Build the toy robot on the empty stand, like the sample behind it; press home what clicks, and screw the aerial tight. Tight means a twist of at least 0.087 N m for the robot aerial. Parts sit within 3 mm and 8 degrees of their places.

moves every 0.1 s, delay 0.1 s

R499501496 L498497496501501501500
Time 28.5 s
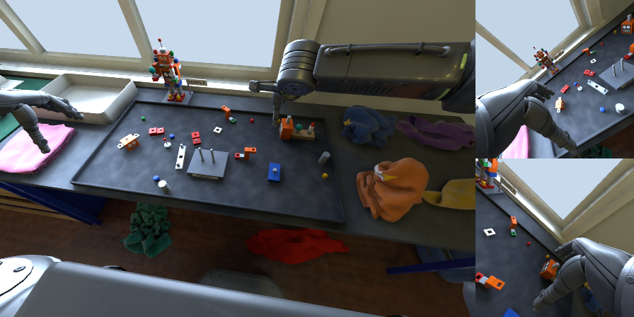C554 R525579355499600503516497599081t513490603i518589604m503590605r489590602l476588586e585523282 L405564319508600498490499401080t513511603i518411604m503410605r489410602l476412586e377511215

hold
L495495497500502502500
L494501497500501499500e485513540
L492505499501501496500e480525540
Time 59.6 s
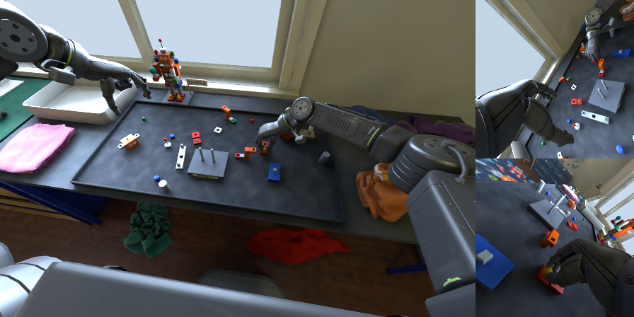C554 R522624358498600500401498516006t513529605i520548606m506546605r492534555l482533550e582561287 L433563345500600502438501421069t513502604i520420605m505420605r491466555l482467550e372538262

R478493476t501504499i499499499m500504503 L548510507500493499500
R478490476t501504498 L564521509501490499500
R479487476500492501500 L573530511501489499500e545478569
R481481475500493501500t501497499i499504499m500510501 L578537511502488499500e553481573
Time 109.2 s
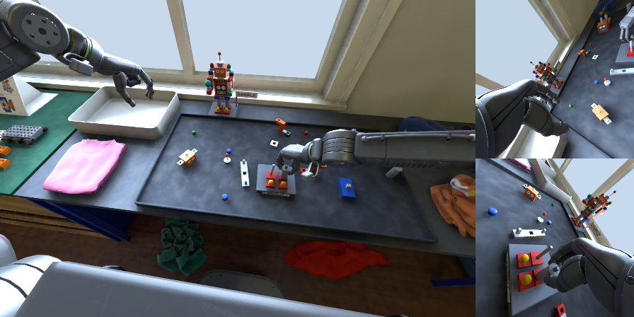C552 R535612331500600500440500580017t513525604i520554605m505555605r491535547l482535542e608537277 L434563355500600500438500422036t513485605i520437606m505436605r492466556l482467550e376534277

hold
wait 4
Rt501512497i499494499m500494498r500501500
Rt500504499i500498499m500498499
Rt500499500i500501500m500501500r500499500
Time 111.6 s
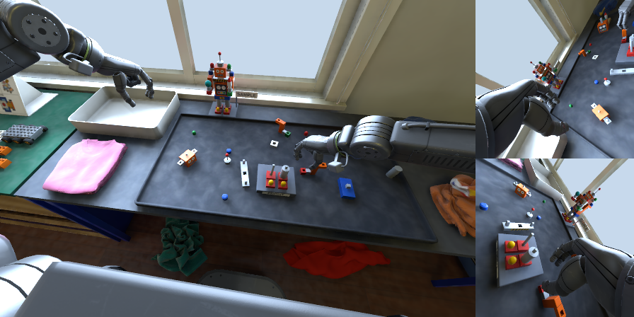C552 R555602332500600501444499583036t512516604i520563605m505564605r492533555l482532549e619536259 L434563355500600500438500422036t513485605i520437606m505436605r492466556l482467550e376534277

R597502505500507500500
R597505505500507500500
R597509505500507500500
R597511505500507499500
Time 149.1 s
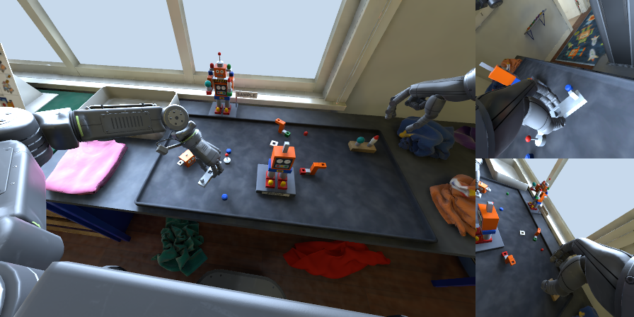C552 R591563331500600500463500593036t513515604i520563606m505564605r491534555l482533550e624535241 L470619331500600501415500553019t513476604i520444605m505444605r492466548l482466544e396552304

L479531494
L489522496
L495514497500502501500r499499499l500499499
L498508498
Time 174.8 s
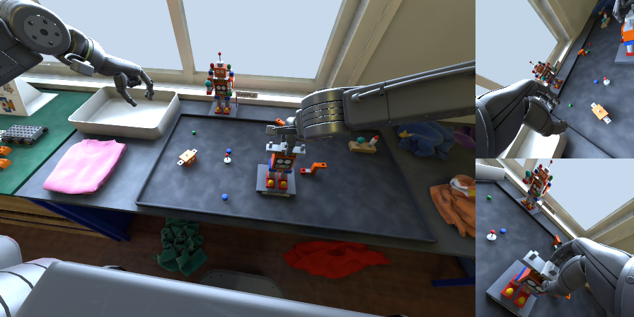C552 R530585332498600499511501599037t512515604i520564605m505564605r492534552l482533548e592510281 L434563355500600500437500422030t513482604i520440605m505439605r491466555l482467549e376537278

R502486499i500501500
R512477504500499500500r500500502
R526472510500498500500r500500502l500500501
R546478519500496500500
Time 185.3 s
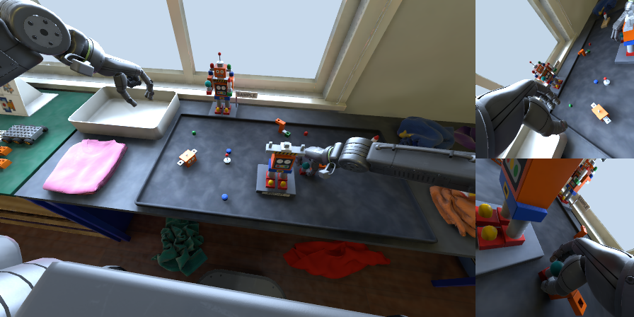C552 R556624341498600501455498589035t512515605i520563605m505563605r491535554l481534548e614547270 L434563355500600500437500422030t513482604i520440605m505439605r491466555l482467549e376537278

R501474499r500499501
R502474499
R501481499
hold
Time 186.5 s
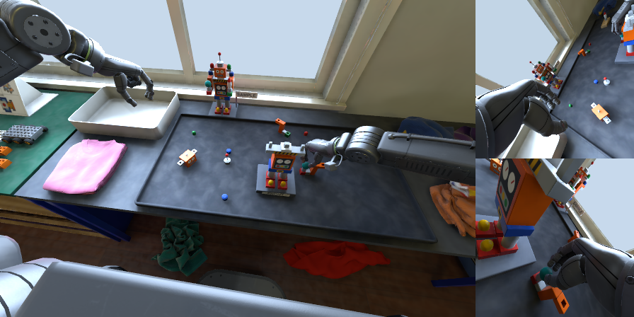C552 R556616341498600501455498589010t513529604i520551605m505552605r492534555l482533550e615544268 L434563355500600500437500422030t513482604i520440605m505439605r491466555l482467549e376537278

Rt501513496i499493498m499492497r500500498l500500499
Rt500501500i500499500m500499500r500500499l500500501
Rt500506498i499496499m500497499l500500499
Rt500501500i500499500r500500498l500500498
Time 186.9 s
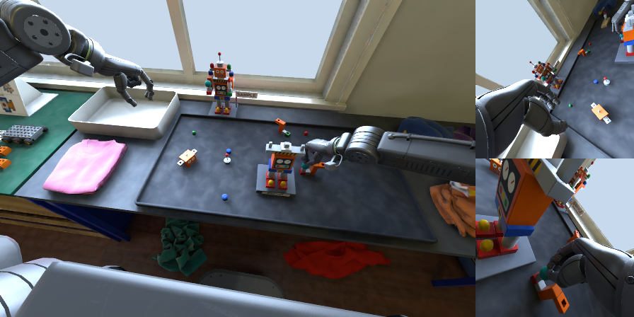C552 R556616341498600501455498589000t513535603i519547605m505547604r492534554l482533550e615543268 L434563355500600500437500422030t513482604i520440605m505439605r491466555l482467549e376537278

R500502499t500503499i500498499
R501503499t500500501i500499500
R501505499t500498501i501500500m500501501r500500498l500500498
R501507499
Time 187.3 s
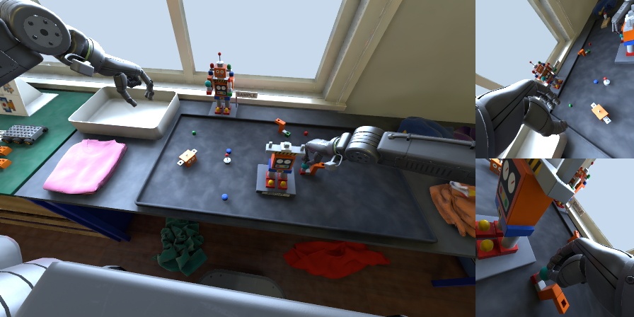C552 R556616341497600501455498589000t513536603i519546604m505546603r492534552l482533547e615544269 L434563355500600500437500422030t513482604i520440605m505439605r491466555l482467549e376537278

R501509499t500497501i500501500r500501498l500501499
Ri500502500m500502501r500501499
R501509499r500501501
R501509499499500500500t500496501l501500501
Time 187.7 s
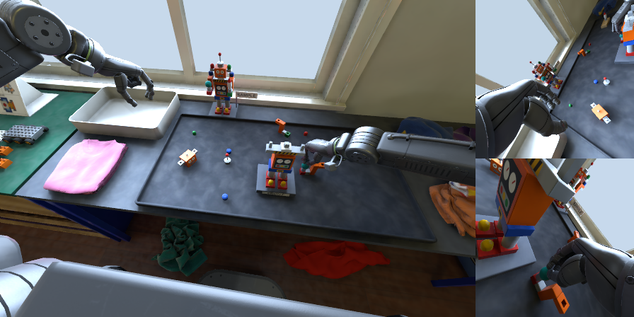C552 R556616341497600501455498589000t513536603i520547604m505546603r492535551l482534546e615544269 L434563355500600500437500422030t513482604i520440605m505439605r491466555l482467549e376537279

Rr500500502
Rl500499502
Rt500500501i499499500m500501501l500500501
Rt501504499i499497499m500499500r500500498l500500499
R501509499t501506499i499496499m500498500
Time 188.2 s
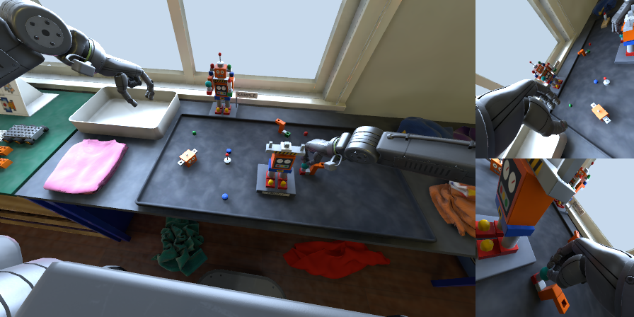C552 R556616341497600501455498589000t513536602i519547604m505546603r492534552l482534547e615544270 L434563355500600500437500422030t513482604i520440605m505439605r491466555l482467549e376537279

Rt501504499i500496499l500500498
R501510499t500501500i500497500r500500498l500500498
R502511498m500499501
Rt500499501i500499500m500500501r500501499l500501499
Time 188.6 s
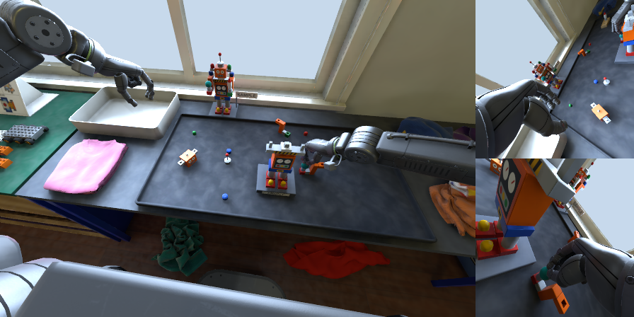C552 R556616342497600501455498589000t513535603i520546605m505545603r492534550l482534545e615544270 L434563355500600500437500422030t513482604i520440605m505439605r491466555l482467549e376537279

R502511498t500498501m500501501
Rm500502501r500500501l500500501
R502512498t500497501r500500502l501499502
Ri500501500r500499502
Rt500496501r500499502l500500502
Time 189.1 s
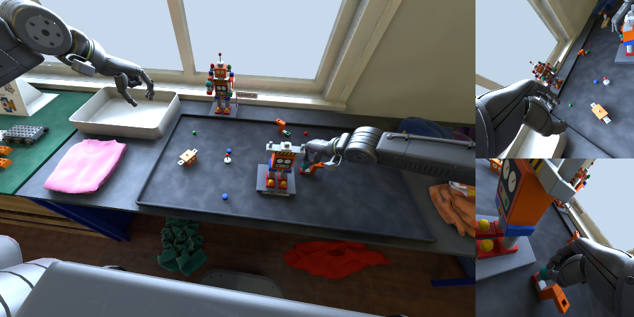C552 R556616342497600501455498589000t513535602i520546605m505545603r492534551l482533547e615544270 L434563355500600500437500422030t513482604i520440605m505439605r491466555l482467549e377537279

Rr500499502l500500502
Rm500502502
R502511498
R502510498t500500501i500498500m500500501
R502507498t500501501r500501498l500500498
R501504499
R501502499t500499501
R501499499m500500501
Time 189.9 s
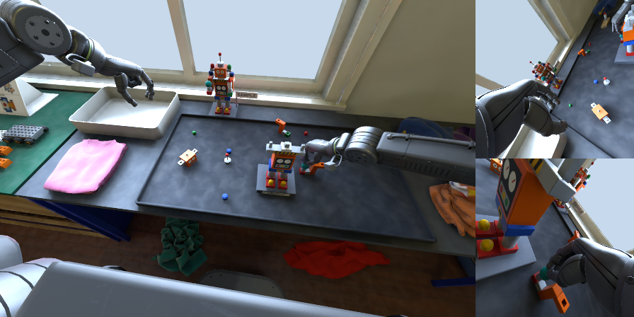C552 R556616341497600501455498589000t513536603i520546605m505545604r492535551l482533546e615544269 L434563355500600500437500422030t513482604i520440605m505439605r491466555l482467549e376537279

R501496499t500497501i499501500m500502501r500500501l500500501
R502493498500502500500t499493501i500504500m500505501r500499502l501499502
R505491498500508500500t499487501i501511500m500512501r500499504
R510491498500516499500t500485501i500514501m500514501l500499502e503498495
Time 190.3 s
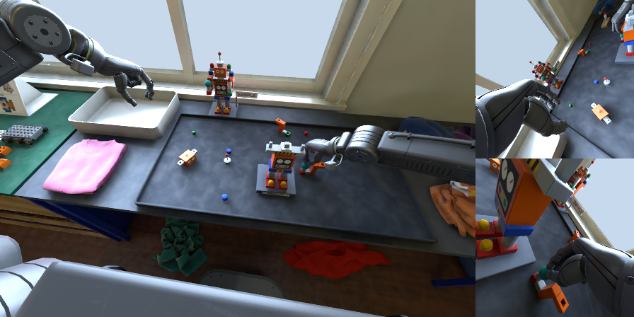C552 R556615341497600500455499589004t513532604i520548605m505548605r492534552l482533548e615543268 L434563355500600500437500422030t513482604i520440605m505439605r491466555l482467549e376537278

R517495498499529499500i500511500e504501494
R523498498499537498500l500500501e501504498
R523501499499537498500i500502500
R518502499500530498500l500501501
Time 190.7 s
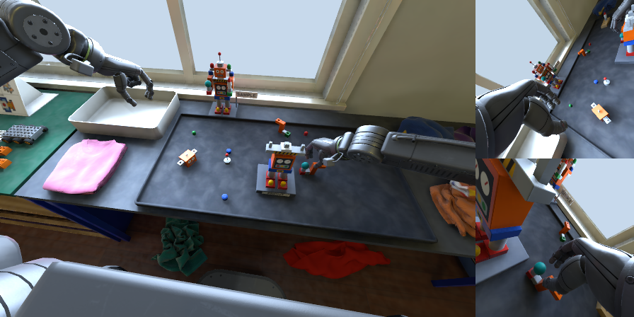C552 R561614340499600499483500598029t513519605i520560605m505561605r492534555l482532549e616544266 L434563355500600500437500422030t513482604i520440605m505439605r491466555l482467549e376537278

R512503499500520499500
R507503499500512499500
hold
hold
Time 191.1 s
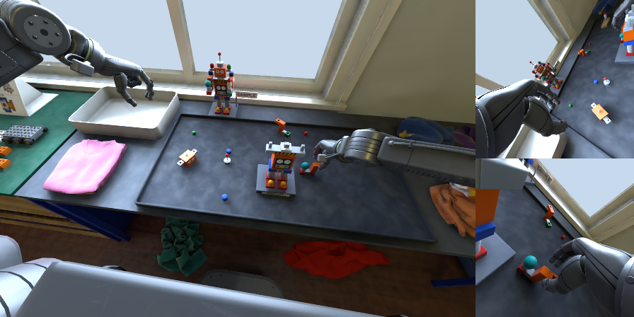C552 R565615340500600499505501600030t513518605i520561606m505561606r492534555l482533550e616545267 L434563355500600500437500422030t513482604i520440605m505439605r491466555l482467549e376537278

hold
R500499499
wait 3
R499504499501499501500
R498509500
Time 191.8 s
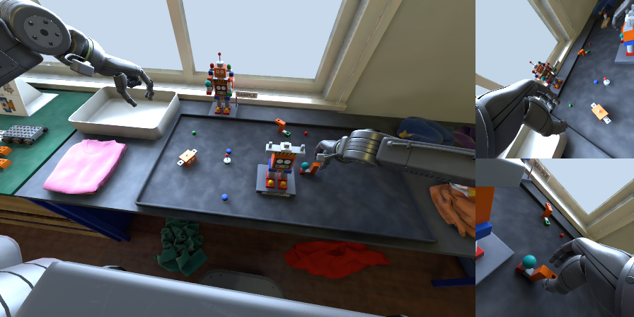C552 R566615340500600499506501600030t513518605i520561606m505561606r492534555l482533550e616546267 L434563355500600500437500422030t513482604i520440605m505439605r491466555l482467549e376537278

R499513500
R499514500t500503500i500497500m500497500
R500511499t500506500i500494500m500495500
R500506499i500494500m500495500
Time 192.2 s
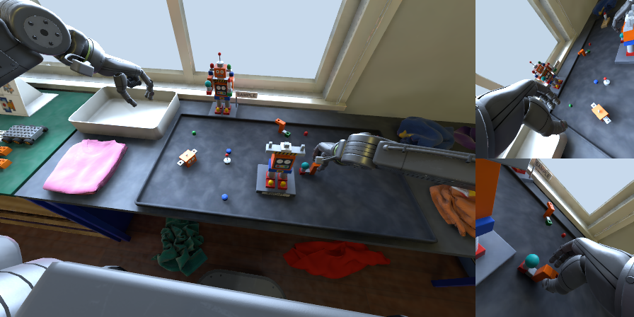C552 R565618340499600500505500600028t513519605i520559606m505560606r492534555l482533550e615548268 L434563355500600500437500422030t513482604i520440605m505439605r491466555l482467549e376537278

Rt500505500i500494500m500494500
Rt500504500i500494500m500494500
Rt500504500i500494500m500494500
Rt499500500i500499500m500494500
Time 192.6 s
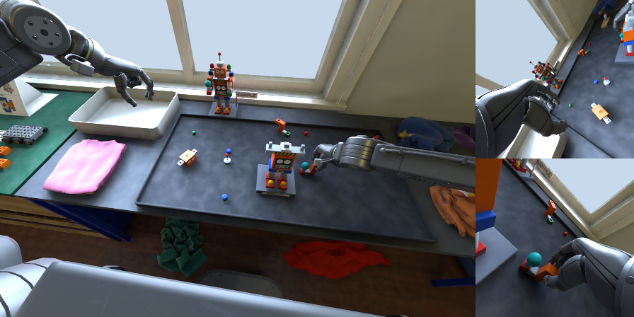C552 R565620340499600500505500600016t513524605i520553606m505553606r492534555l482533550e615548268 L434563355500600500437500422030t513482604i520440605m505439605r491466555l482467549e376537278

Rt500507498i499496499m500497499
Rt501515495i499494497m500495497r500500498l500500498
Rt502521493i498491497m500493496l501500498
R500498499r500500497
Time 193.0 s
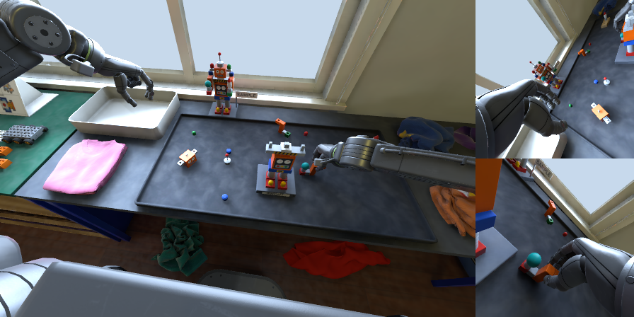C552 R565620340499600500505500600014t513525604i520551605m505552606r492534554l482533549e615548268 L434563355500600500437500422030t513482604i520440605m505439605r491466555l482467549e376537278

R500492499i498490497m500491496l501500498
R500482499r500500498
R500464499500499500500r500500498l500500498e502483495
R499447499e503475493
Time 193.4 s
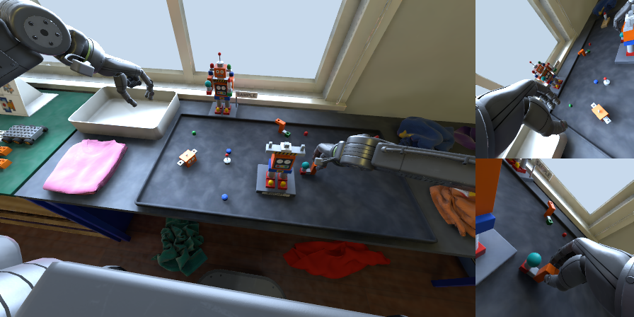C552 R565617340499600500505500600013t513526604i520551606m506551606r492534552l483533547e616546267 L434563355500600500437500422030t513482604i520440605m505439605r491466555l482467549e376537278

R496430498500497500500m499491496r499500498l500500498e504470490
R493420497500494500500e503468489
R488415495500489500500r500500498l500500498e501468490
R482414493500483500500e499467491
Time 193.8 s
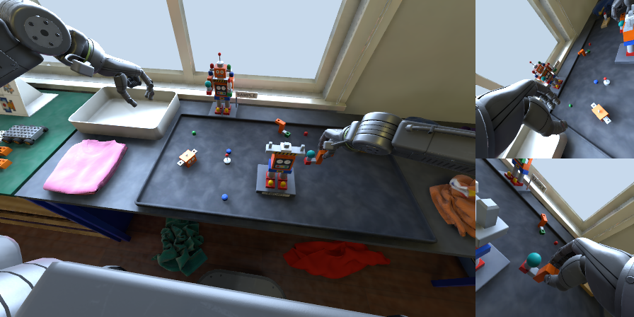C552 R564597340500600500502500600013t513526604i520551606m506551606r492533550l482533545e617537263 L434564355500600500437500422030t513482604i520440605m505439605r491466555l482467549e376537278

R473416491500475500500
R464420489500467500500
R453432486500456500500r499501499l500501499
R444446483500448500500
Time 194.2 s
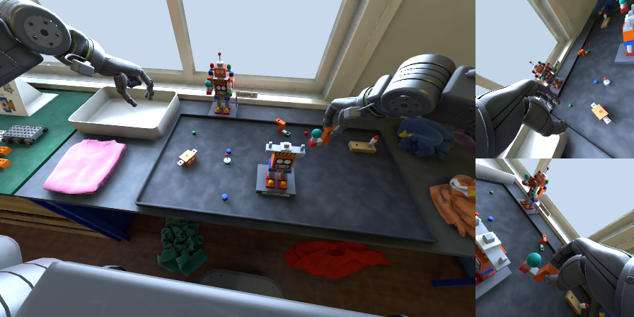C552 R556571338500600500476500597013t513526604i520551606m505551605r492533548l482533544e615528263 L434563355500600500437500422030t513482604i520440605m505439605r491466555l482467549e376537278

R438466481500443500500
R436485481500440501500e480499532
R435506481500440501500r500501500l500501500e477508538
R437523482500442502500e473516542
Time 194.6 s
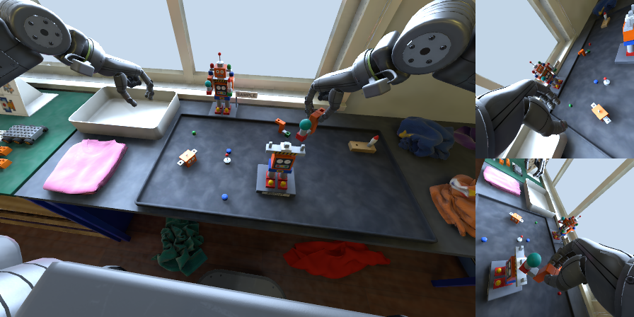C552 R537561333501600500426501567013t513526604i520551606m505551605r491534548l482534543e610526271 L434563355500600500437500422030t513482604i520440605m505439605r491466555l482467549e376537278

R447536484500451502500
R458544487500461502500
R473541491500475501500r500501499
R485534494500485501500
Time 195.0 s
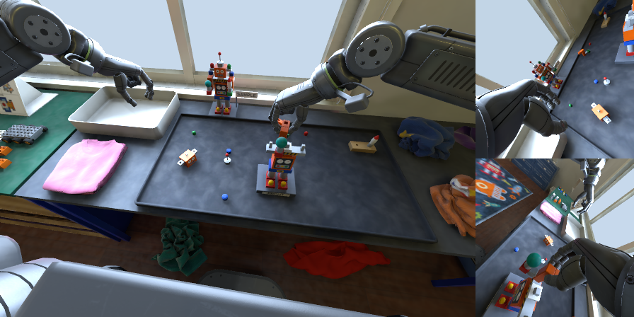C552 R521571328500600500402500522013t513526604i520551606m505551605r491535548l482535543e603533282 L434563355500600500437500422030t513482604i520440605m505439605r491466555l482467549e376537278

R493523496
R497514498
R499507498
R500503499
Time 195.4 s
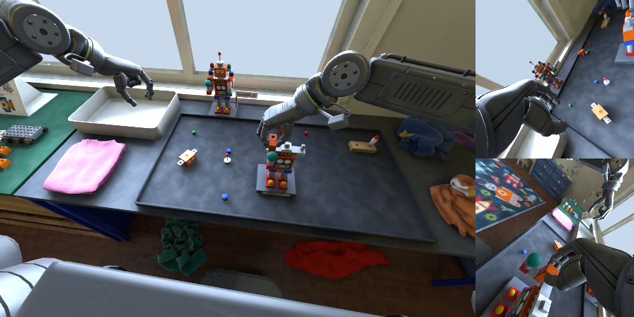C552 R518578327500600500401500513013t513526604i520551606m505551605r491536547l482535543e602536284 L434563355500600500437500422030t513482604i520440605m505439605r491466555l482467549e376537278

hold
hold
hold
R501500500
R501501502499500501500
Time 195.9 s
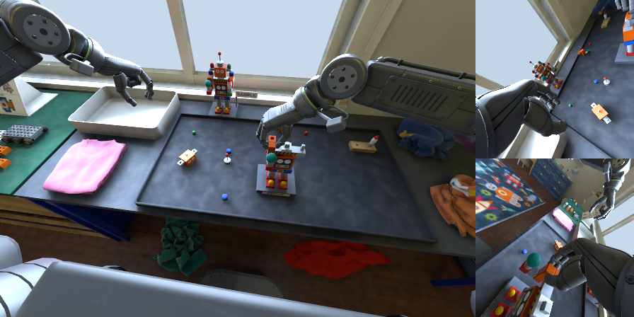C552 R518579328500600500401500513013t513526604i520551606m505551605r491536547l482535543e602537284 L434563355500600500437500422030t513482604i520440605m505439605r491466555l482467549e376537278

R501503503
R501504503
R501505501
R501504500
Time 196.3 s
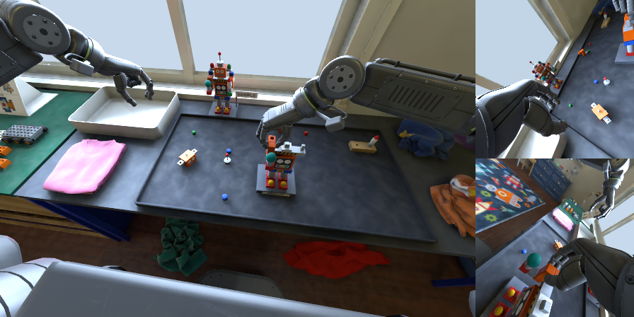C552 R518580329499600499401499513013t513526604i520551606m505551605r491536547l482535543e602538284 L434563355500600500437500422030t513482604i520440605m505439605r491466555l482467549e376537278

R501505499
R501505499
R501506499
R501507499
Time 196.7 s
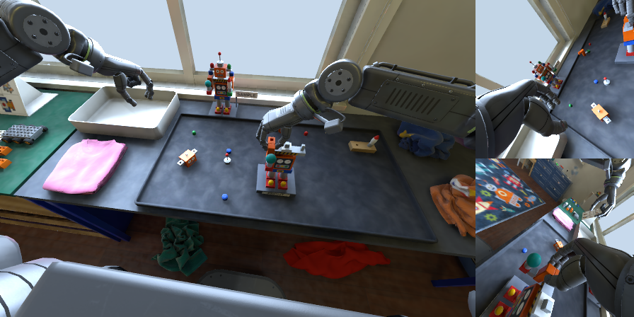C552 R519582329499600499401499513013t513526604i520551606m505551605r492536547l482535543e602539284 L434563355500600500437500422030t513482604i520440605m505439605r491466555l482467549e376537278

R501508499
R500508499
R500507499e499500501
R500506499
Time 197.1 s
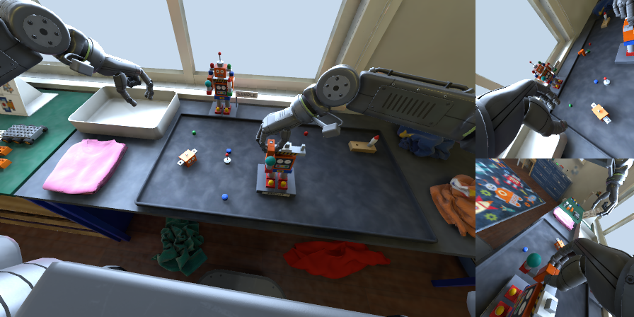C552 R518584329499600499401499513013t513526604i520551606m505551605r492536547l482535543e602540284 L434563355500600500437500422030t513482604i520440605m505439605r491466555l482467549e376537278

R501504499
hold
R501501499
hold
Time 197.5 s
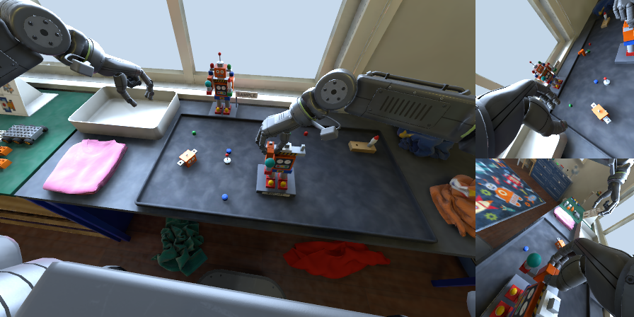C552 R519586329499600499401499513013t513526604i520551606m505551605r491536547l482535543e602540284 L434563355500600500437500422030t513482604i520440605m505439605r491466555l482467549e376537278

hold
hold
Rt502515496i499492498m499493497
Rt501506499i500497499m500497499
Rt500499500i500501500m500501500
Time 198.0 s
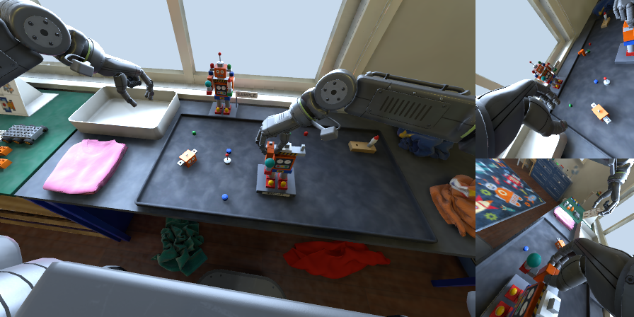C552 R519586329499600499401499513014t513525605i520551606m505551605r492536547l482535543e602540284 L434563355500600500437500422030t513482604i520440605m505439605r491466555l482467549e376537278

hold
Rt500498500i500502500m500502500
Rt500498500i500502500m500502500
Rt500495500i500506500m500506500r500500501l500500501
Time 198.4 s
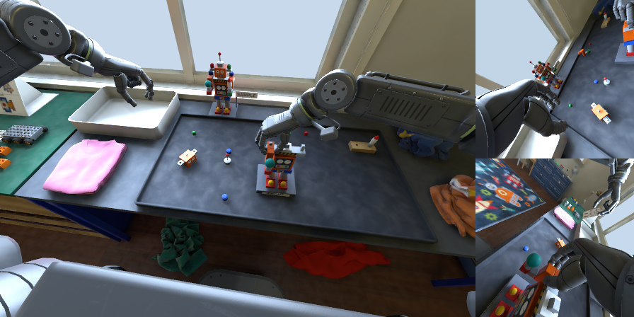C552 R519586329499600499401499513018t513523605i520554606m505554606r491536547l482535543e602540284 L434563355500600500437500422030t513482604i520440605m505439605r491466555l482467549e376537278

Rt500496500m500505500r500500503l501498502
Rt500498500i500503500m500503500r500499503l500499502
Rr500498505l501498504
Rr500500503l500499504
